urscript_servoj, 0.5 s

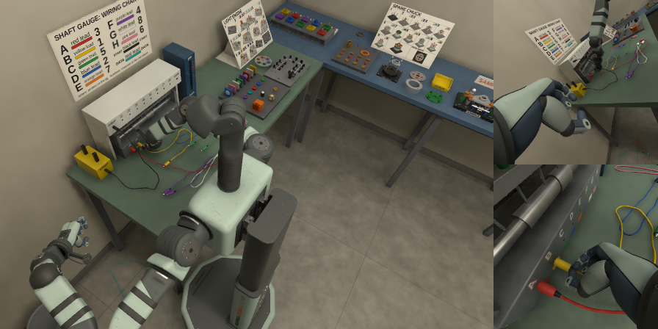R joints 101 5 28 73 39 9 97, 649 -182 889, 64 34 -68, -1 -89 -46, 0, tips 15 32 91, 15 47 92, 5 36 56, -8 34 51. L joints 148 101 49 117 59 -32 -98, 392 302 1100, 5 -41 -91, -67 67 -33, 14, tips 14 -21 90, 14 -58 92, 5 -37 62, -8 -34 56. Torso joints 807. Base. Camera -226 475 2106, 27 -56 -79, -85 -53 8
servoj([1.7608, 0.0866, 0.4919, 1.2743, 0.6878, 0.1494, 1.6990]) # right
rq_move(255) # right
set_thumb([0.015, 0.032, 0.091]) # right
set_index([0.015, 0.047, 0.092]) # right
set_middle([0.005, 0.036, 0.056]) # right
set_ring([-0.008, 0.034, 0.051]) # right
servoj([2.5888, 1.7685, 0.8639, 2.0416, 1.0282, -0.5587, -1.7081]) # left
rq_move(212) # left
set_thumb([0.014, -0.021, 0.090]) # left
set_index([0.014, -0.058, 0.092]) # left
set_middle([0.005, -0.037, 0.062]) # left
set_ring([-0.008, -0.034, 0.056]) # left
set_torso([0.807])
set_base([0.000, 0.000, 0.0000])

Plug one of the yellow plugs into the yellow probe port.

servoj([1.7384, 0.0645, 0.4883, 1.1761, 0.6828, 0.0891, 1.6637]) # right
set_thumb([0.016, 0.038, 0.088]) # right
set_index([0.016, 0.041, 0.089]) # right
set_middle([0.005, 0.037, 0.053]) # right
set_ring([-0.008, 0.035, 0.047]) # right
servoj([2.5866, 1.7578, 0.8526, 2.0326, 1.0149, -0.5606, -1.7076]) # left
rq_move(213) # left
set_index([0.014, -0.058, 0.091]) # left
set_middle([0.005, -0.037, 0.063]) # left
set_ring([-0.008, -0.033, 0.056]) # left
set_base([0.000, 0.000, -0.0001])
